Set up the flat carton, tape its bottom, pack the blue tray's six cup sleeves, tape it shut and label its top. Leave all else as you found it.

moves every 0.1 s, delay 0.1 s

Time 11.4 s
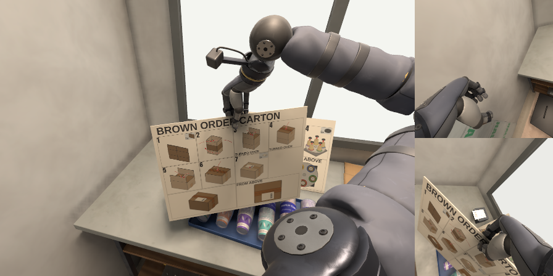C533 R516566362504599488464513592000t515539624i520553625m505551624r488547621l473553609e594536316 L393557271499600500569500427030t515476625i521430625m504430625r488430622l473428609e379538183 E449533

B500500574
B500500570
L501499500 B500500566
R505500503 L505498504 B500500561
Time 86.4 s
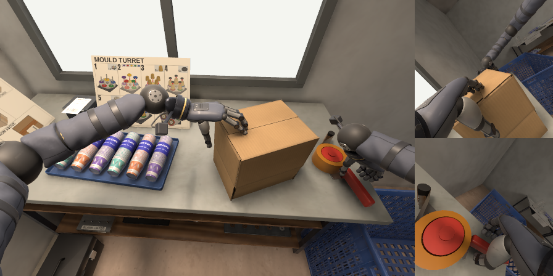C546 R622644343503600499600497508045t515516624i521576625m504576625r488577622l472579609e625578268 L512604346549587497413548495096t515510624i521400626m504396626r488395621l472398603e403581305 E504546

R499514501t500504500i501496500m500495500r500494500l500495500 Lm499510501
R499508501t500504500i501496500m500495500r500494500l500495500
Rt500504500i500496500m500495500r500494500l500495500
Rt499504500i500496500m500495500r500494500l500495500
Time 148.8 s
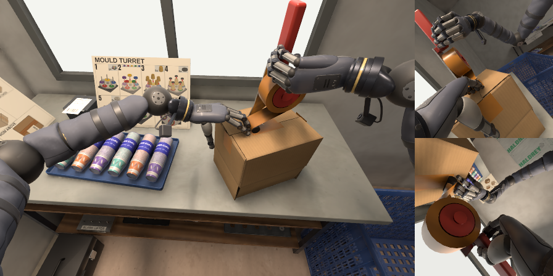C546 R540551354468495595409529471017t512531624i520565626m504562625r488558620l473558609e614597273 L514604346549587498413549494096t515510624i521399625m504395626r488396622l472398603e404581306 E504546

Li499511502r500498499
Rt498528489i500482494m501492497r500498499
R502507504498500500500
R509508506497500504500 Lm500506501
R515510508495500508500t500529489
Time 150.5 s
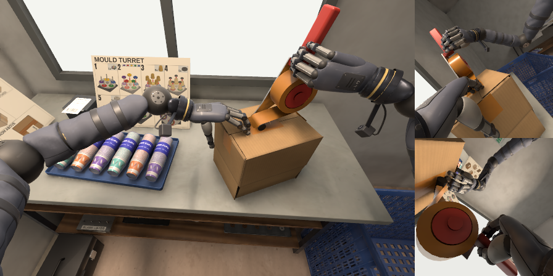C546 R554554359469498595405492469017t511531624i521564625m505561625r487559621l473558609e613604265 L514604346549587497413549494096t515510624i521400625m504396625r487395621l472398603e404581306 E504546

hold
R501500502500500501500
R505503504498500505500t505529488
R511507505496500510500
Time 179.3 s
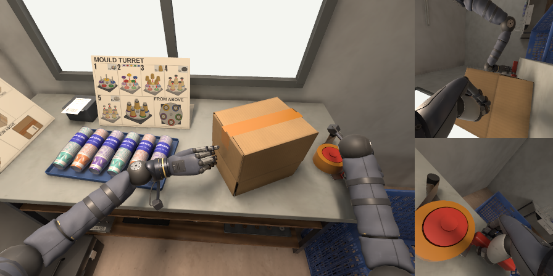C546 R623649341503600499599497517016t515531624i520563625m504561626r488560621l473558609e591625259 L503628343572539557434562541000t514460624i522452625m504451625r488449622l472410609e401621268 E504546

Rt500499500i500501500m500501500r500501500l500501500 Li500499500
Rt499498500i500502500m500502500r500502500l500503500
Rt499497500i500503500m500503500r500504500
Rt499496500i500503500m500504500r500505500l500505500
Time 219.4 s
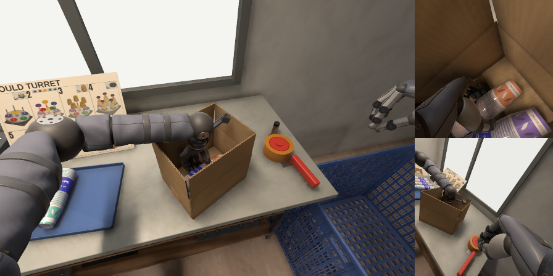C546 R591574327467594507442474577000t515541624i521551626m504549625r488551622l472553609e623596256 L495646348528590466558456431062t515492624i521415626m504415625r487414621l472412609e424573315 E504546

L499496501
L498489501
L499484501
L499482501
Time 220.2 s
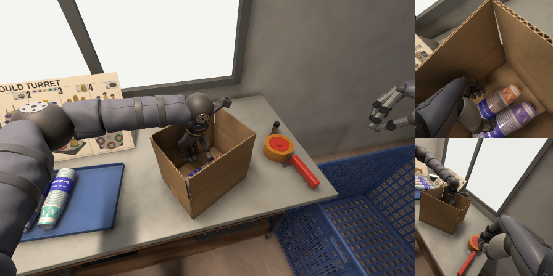C546 R591574327467594507442474577000t515541624i521551626m504549625r488551622l472553609e623596256 L495628348528590467558456431062t515492624i521415626m504415625r487414621l472412609e422566316 E504546

L503436496
L500435497500501501500e499466499
L490440495501504501500e492468496
L474451493502510500500e475476490
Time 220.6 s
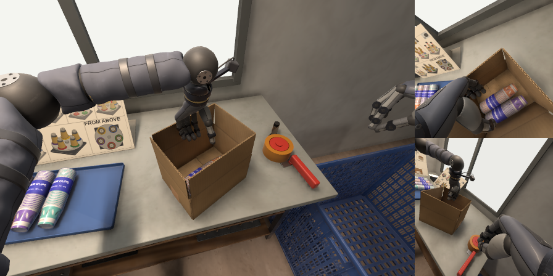C546 R591575327467594507442474577000t515541624i521551626m504549625r488551622l472553609e623596256 L496600347527591468558458430062t515492624i521415626m504415625r487414621l472412609e422552316 E504546

L457468491503517500500e457487483
L444486490503524499500e445497475
L438498489503528498500
L437501488503528498500
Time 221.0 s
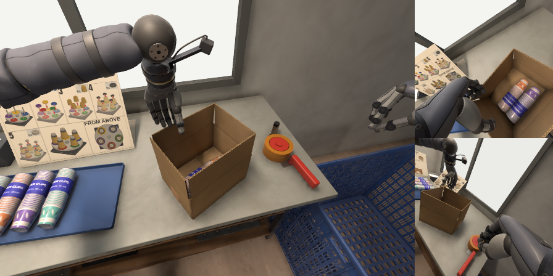C546 R591574327467594508442474577000t515541624i521551626m504549625r488551622l472553609e623596256 L475589343518592466534462414062t515492624i521415626m504415625r487414621l472412609e404546309 E504546

L438501487504529499500
L439501487504529499500
L439502487503529499500
L440505488503529499500
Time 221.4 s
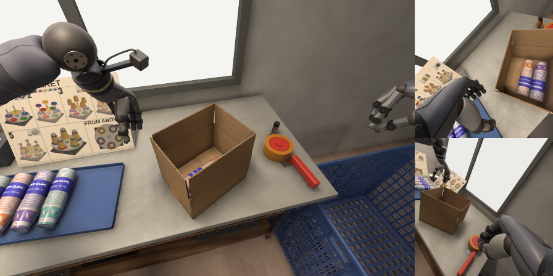C546 R591574327467594507442474577000t515541624i521551626m504549625r488551622l472553609e623596256 L447589337505594466494467406062t515492624i521415626m504415625r487414621l472412609e379551289 E504546

L442509489504529499500
L445512488504529499500
L447516488504529499500
L450521489504529499500
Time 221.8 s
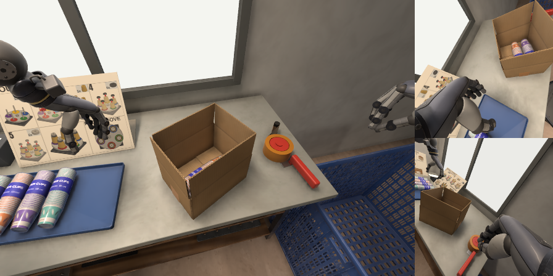C546 R591574327467594507442474577000t515541624i521551626m504549625r488551622l472553609e623596256 L422594332493596472453472416062t515492624i521415626m504415625r487414621l472412609e366556266 E504546

L452525490504529499500
L454529491504529499500
L455531491504529499500
L455531490504529499500
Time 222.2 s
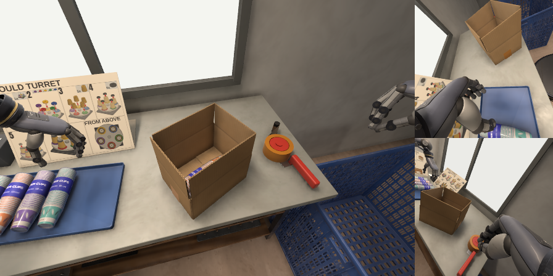C546 R591574327467594507442474577000t515541624i521551626m504549625r488551622l472553609e623596256 L400606328486597483421478443062t515492624i521415626m504415625r487414621l472412609e362557251 E504546

L456531490504529499500
L459533490504528499500
L468536493503522500500
L482539496502512500500
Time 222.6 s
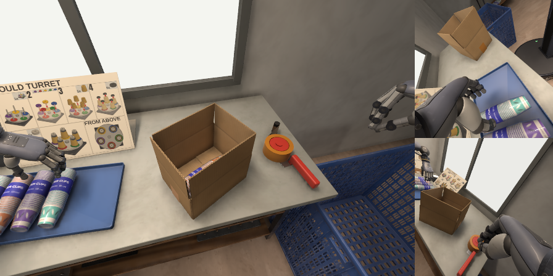C546 R591574327467594508442474577000t515541624i521551626m504549625r488551622l472553609e623596256 L382620324483598495404482478062t515492624i521415626m504415625r487414621l472412609e361558247 E504546

L494536499501505500500
L499529500
L500519500
hold
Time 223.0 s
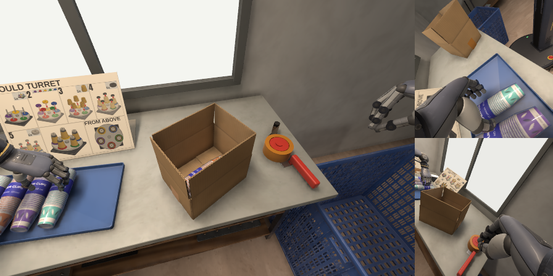C546 R591574327467594507442474577000t515541624i521551626m504549625r488551622l472553609e623596256 L379635324483599497403483485062t515492624i521415626m504415625r487414621l472412609e361560250 E504546

L501501500
hold
hold
hold
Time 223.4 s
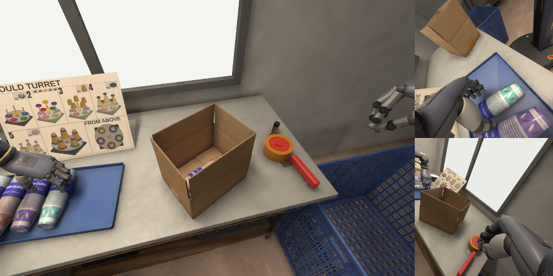C546 R591574327467594508442474577000t515541624i521551626m504549625r488551622l472553609e623596256 L379636324483598498403483485062t515492624i521415626m504415625r487414621l472412609e361560251 E504546

L502494499
L504490497500501500500
L503498498
L501507499
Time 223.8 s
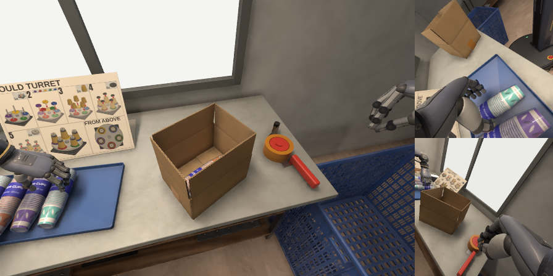C546 R591574327467594507442474577000t515541624i521551626m504549625r488551622l472553609e623596256 L380633323483598498403483486062t515492624i521415626m504415625r487414621l472412609e361560250 E504546

L500507500
hold
hold
L500500499
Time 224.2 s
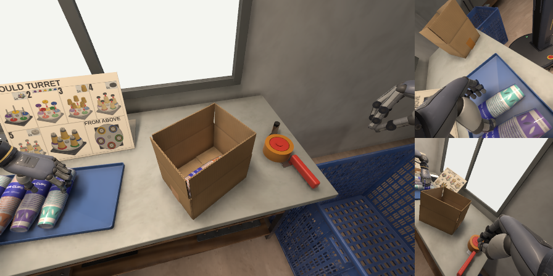C546 R591574327467594507442474577000t515541624i521551626m504549625r488551622l472553609e623596256 L380635323483599498402483486062t515492624i521415626m504415625r487414621l472412609e361560250 E504546

hold
hold
L500509500
L500518500
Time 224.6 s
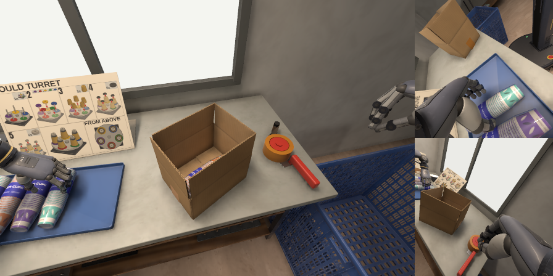C546 R591574327467594507442474577000t515541624i521551626m504549625r488551622l472553609e623596256 L380636323483599498402483486062t515492624i521415626m504415625r487414621l472412609e361560250 E504546

L500520500
L501518500
L501515499
L500511500
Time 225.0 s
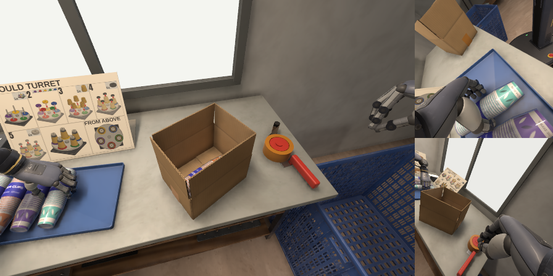C546 R591574327467594507442474577000t515541624i521551626m504549625r488551622l472553609e623596256 L380644323483598497402483486062t515492624i521415626m504415625r487414621l472412609e362562252 E504546

L500506500
hold
hold
hold
L500500500t500491500i500508500m500508500r500509500l500509500
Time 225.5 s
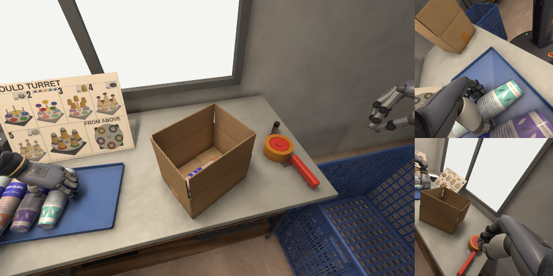C546 R591574327467594507442474577000t515541624i521551626m504549625r488551622l472553609e623596256 L380647323483598498402483486062t515492624i521415626m504415625r487414621l472412609e362563253 E504546

Lt500487500i500512500m500512500r500512500l500512500
Lt500488500i500512500m500512500r500512500l500511500
Lt500499500i500501500m500500499r500504500l500503500
Lt500493499i500501499r501500500
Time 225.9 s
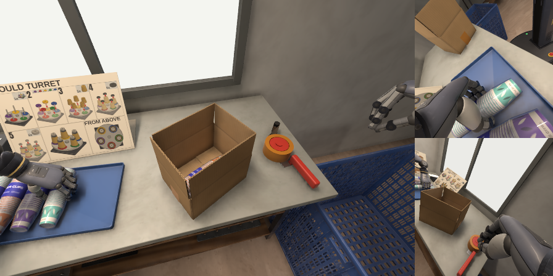C546 R591574327467594507442474577000t515541624i521551626m504549625r488551622l472553609e623596256 L380647323483598498402483486049t515488625i521423626m504424626r487425622l472425609e362563253 E504546

Lt500488499i500502499m500499499r501500500
Lt500487499i499504500m500502500
L501501500t500488499i499507500m500504500
Li500508499m500505499l500502500
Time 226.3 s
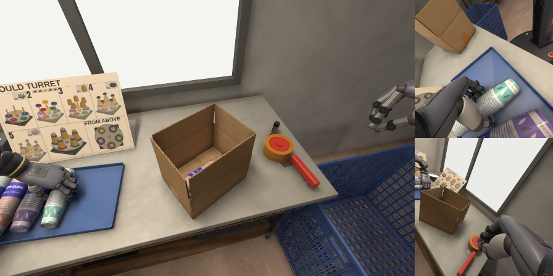C546 R591574327467594507442474577000t515541624i521551626m504549625r488551622l472553609e623596256 L380647323483598498402483486048t516484624i521421626m504422625r488423622l472424609e362563253 E504546

L500501500
L500494500
L500480500t500489498m501503500
L503468501499498500500
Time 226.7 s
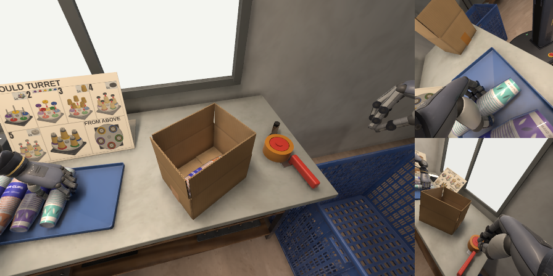C546 R591574327467594507442474577000t515541624i521551626m504549625r488551622l472553609e623596256 L380645323483598498402483486046t515484624i521423625m504423625r488424622l472426609e362562253 E504546

L510464501499494501500
L521461503498488501500
L533458506496480501500
L541456508494475502500
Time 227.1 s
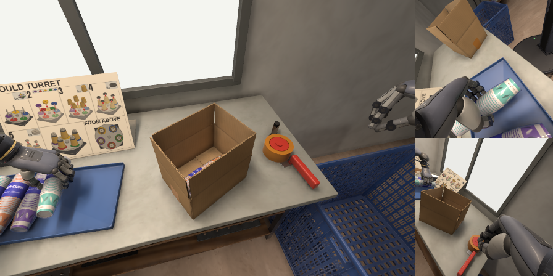C546 R591574327467594507442474577000t515541624i521551626m504549625r488551622l472553609e623596256 L387628324482598493406481473045t515483624i521423625m504423625r488424622l472426609e361559249 E504546

L544455508494474502500
L544454508495473502500
L543454508495473502500
L544457508494473501500
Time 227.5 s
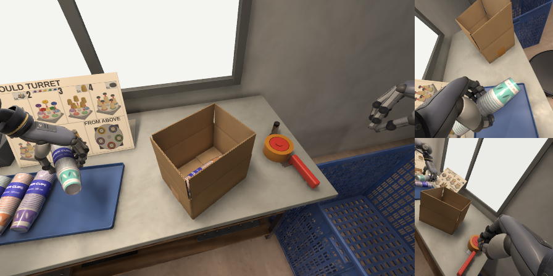C546 R591574327467594507442474577000t515541624i521551626m504549625r488551622l472553609e623596256 L406608327485596479424475441045t515483624i521423625m504423625r488424622l472426609e362558252 E504546

Re500500500 L546461508494473501500e509496533
L548466508494473502500
L550471508494473502500
L552477509495472501500
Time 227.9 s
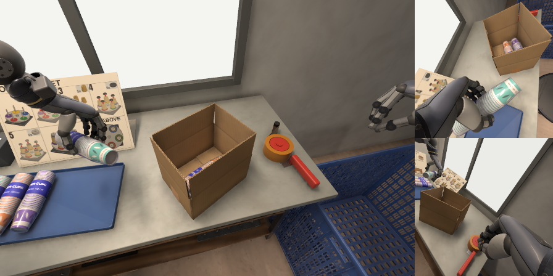C546 R591574327468594508442474577000t515541624i521551626m504549625r488551622l472553609e623596256 L427592330493594466454467418045t515483624i521423625m504423625r488424622l472426609e366557266 E504546

L554484509495472502500
L555490508494473502500e534489549
L557495509494473501500e536488545
L559498509495473501500
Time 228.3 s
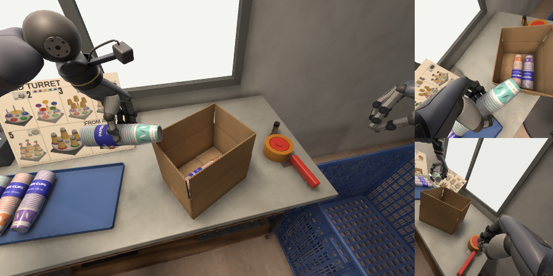C546 R591574327468594507442474577000t515541624i521551626m504549625r488551622l472553609e623596256 L451585333507591458491459409045t515483624i521423625m504423625r488424622l472426609e378554287 E504546

L559499509495473502500r499502499
L559499508495473502500
L559499508495473502500
L558504508495474502500e554491527
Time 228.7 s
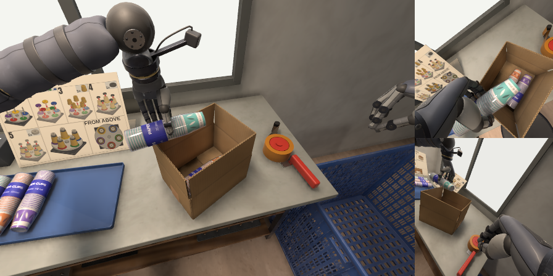C546 R591574327468594507442474578000t515541624i521551626m504549625r488551622l472553609e623596256 L478584337521588457529452417045t515483624i521423625m504423625r487424621l472426609e399549306 E504546

L556510507494475501500e553485520
L544525506495481500500e539496513
L526545504496490498500e520517508
L512557500497496497500
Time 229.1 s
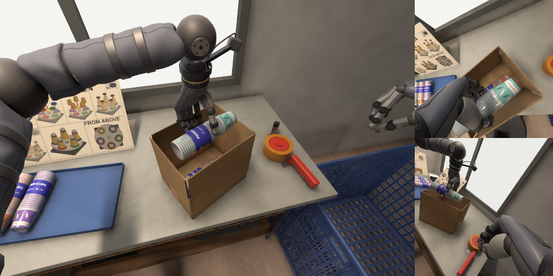C546 R591575327467594508442474577000t515541624i521551626m504549625r488551622l472553609e622596256 L500593340533585459554447434045t515483624i521423625m504423625r487424621l472426609e420546316 E504546

L506559496498499497500
L505555494498500498500
L505551493498500498500
L505542493
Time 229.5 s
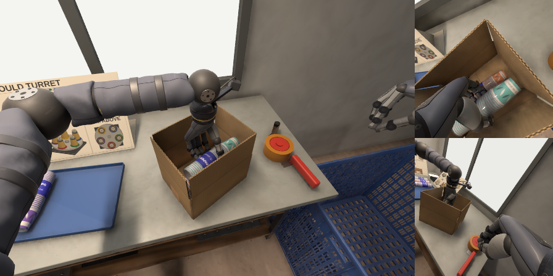C546 R591574327468594507442474577000t515541624i521551626m504549625r488551622l472553609e623596256 L504618338537582456553442438045t515483624i521423625m504423625r487424621l472426609e423559317 E504546

L503530495
L502521496
L502518497m499504499r501501500
L502513498
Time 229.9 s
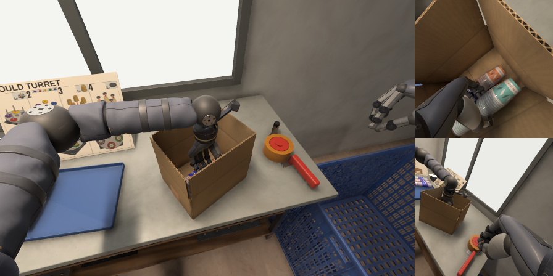C546 R591574327467594507442474577000t515541624i521551626m504549625r488551622l472553609e623596256 L505631336538581455552441438045t515483624i521423625m504423625r487424621l472426609e424568316 E504546

hold
L500501499
hold
hold
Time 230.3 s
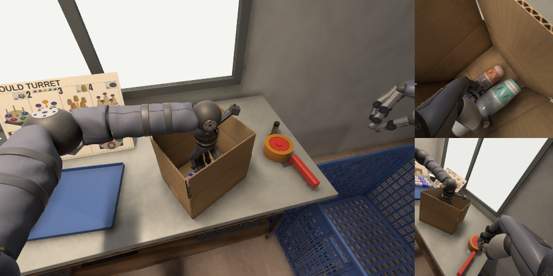C546 R591574327467594507442474577000t515541624i521551626m504549625r488551622l472553609e623596256 L506633336538581455552442438045t515484624i521424625m503424625r488425621l472426609e425570316 E504546

L499500501t500494500i500503500m500501500
Lt501500500i500501500m500501500r500501500
L499500502t500501500i500498500m500498500r500498500l500498500
L498498502t500502500i500497500m500497500r500497500l500497500
L498493502t500503500i500496500m500496500r500495500l500495500
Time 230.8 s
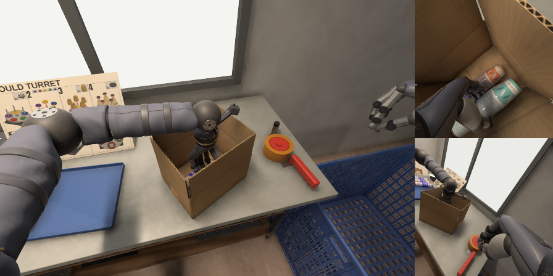C546 R591574327467594507442474577000t515541624i521551626m504549625r488551622l472553609e623596256 L506633336538581455552442438048t515486624i521423625m503423625r488424621l472426609e424570316 E504546

L498488503t500506500i500494500m500493500r500492500l500489500
L497485504i500495500r500493500l501492500
L496481503t500503500
L496470504r500498500l500497500
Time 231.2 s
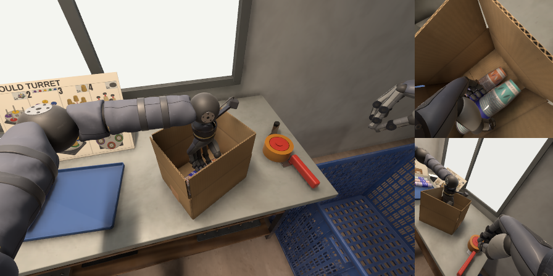C546 R591574327467594507442474577000t515541624i521551626m504549625r488551622l472553609e623596256 L504628338538581456553442438061t515491624i521416625m503416625r488416621l473415609e423568316 E504546

L496458504501500501500m501499500
L496447504502500502500
L494440504503501502500
L487440502503503503500e493464497
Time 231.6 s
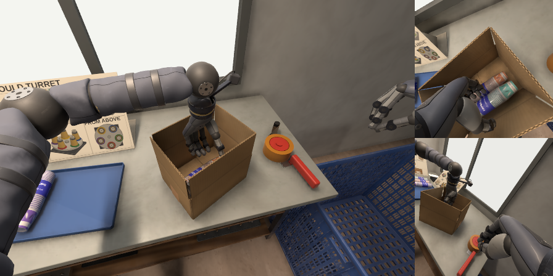C546 R591574327467594507442474577000t515541624i521551626m504549625r488551622l472553609e623596256 L502608340536583458554444437062t515492624i521415625m504415625r488414621l472412609e422559317 E504546

L477446498504506503500
L459467494505515500500
L443489492505523498500
L435499492505526498500
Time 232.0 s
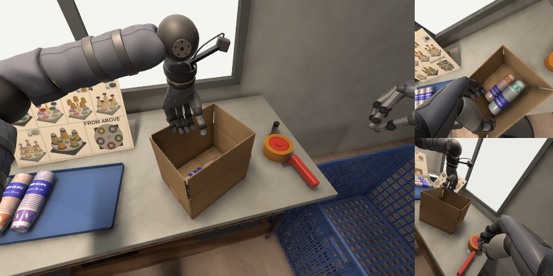C546 R591575327467594508442474577000t515541624i521551626m504549625r488551622l472553609e622596256 L488589339528586458543450425062t515492624i521415625m504415625r488414621l472412609e413547313 E504546

L435501491505527498500
L437501490505527498500
L438501490505527498500e450506454
L438502490505527499500
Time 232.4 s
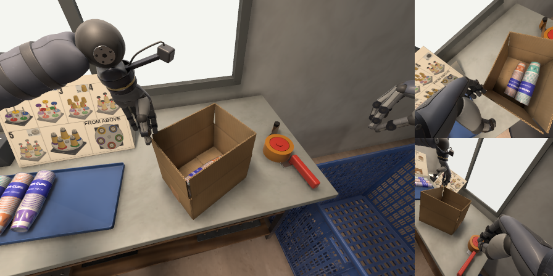C546 R591574327467594507442474577000t515541624i521551626m504549625r488551622l472553609e623596256 L459590334514589457507456411062t515492624i521415625m504415625r488414621l472412609e388552298 E504546

L437504490506527498500
L437508490506528498500
L437512490505528499500
L440515490505528499500
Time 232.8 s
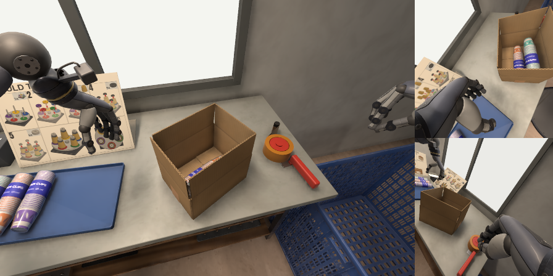C546 R591575327467594507442474577000t515541624i521551626m504549625r488551622l472553609e623596256 L431592330499593462469464412062t515492624i521415625m504415625r488414621l472412609e370556275 E504546

L442518491506528498500
L442521491506527498500
L442524491505527498500
L443526491505527498500
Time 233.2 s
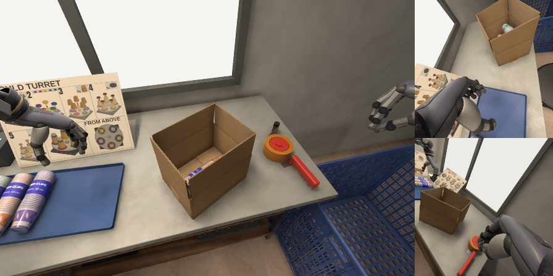C546 R591575327467594507442474577000t515541624i521551626m504549625r488551622l472553609e623596256 L405601327489596473435472430062t515492624i521415625m504415625r488414621l472412609e362557254 E504546

L444527491506528499500
L444527490506528499500
L444527490506527499500
L448527491505525499500
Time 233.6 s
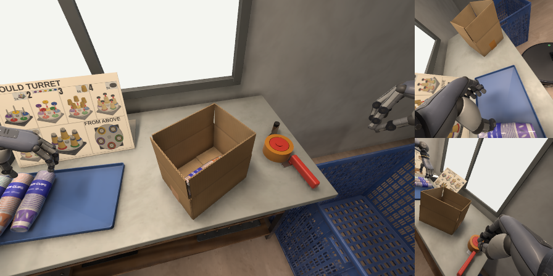C546 R591575327467594508442474577000t515541624i521551626m504549625r488551622l472553609e623596256 L379613323483598487411479460062t515492624i521415625m504415625r488414621l472412609e361557245 E504546

L455529492504522499500
L471534496503515499500
L487538498502507500500
L497532500
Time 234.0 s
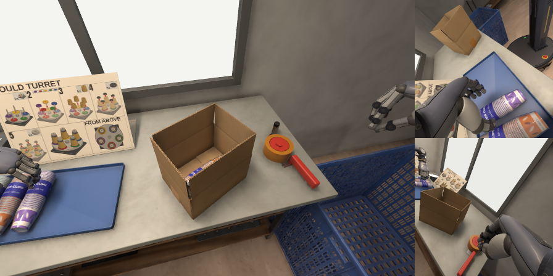C546 R591575327467594508442474577000t515541624i521551626m504549625r488551622l472553609e623596256 L363627321484599497403483484062t515492624i521415625m504415625r488414621l472412609e361558247 E504546

L500523500
L501513499
hold
hold
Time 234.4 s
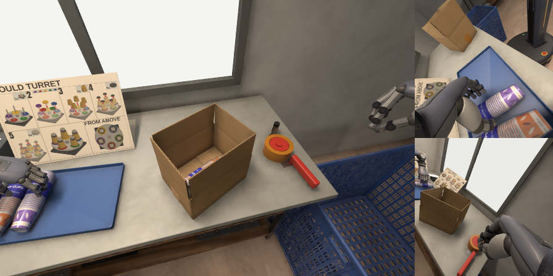C546 R591575327467594507442474577000t515541624i521551626m504549625r488551622l472553609e623596256 L363636320483599497403483485062t515492624i521415625m504415625r488414621l472412609e361560249 E504546

hold
hold
L500508501500501500500
L500517500
L500520500
